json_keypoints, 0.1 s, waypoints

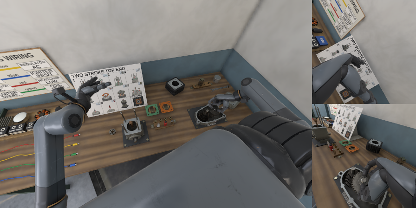R 268 -540 102, -20 38 -90, 97 21 -13, 13, tips 17 26 108, 26 65 110, 6 45 64, -14 43 56. L 549 0 357, 37 -92 -10, -83 -38 40, 96, tips 17 13 122, 29 -106 123, 6 -107 125, -18 -107 121. Base. Camera 112 -34 738, 48 -27 -83, -48 -88 0
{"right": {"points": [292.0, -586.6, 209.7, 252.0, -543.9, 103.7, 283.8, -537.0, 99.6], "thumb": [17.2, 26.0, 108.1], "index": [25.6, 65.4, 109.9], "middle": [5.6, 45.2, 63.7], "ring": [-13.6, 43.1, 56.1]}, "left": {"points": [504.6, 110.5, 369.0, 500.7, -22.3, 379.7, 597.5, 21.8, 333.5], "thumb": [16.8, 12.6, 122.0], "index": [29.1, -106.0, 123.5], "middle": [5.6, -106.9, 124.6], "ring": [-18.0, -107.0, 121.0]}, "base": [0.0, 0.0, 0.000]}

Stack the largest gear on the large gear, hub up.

{"right": {"points": [291.8, -587.5, 208.1, 257.9, -543.5, 101.2, 277.3, -539.3, 98.7], "thumb": [21.7, 42.8, 100.4], "index": [24.2, 49.1, 100.1], "ring": [-13.5, 43.1, 56.0]}, "left": {"points": [503.9, 110.2, 368.5, 500.1, -22.6, 379.2, 596.9, 21.5, 332.9]}}
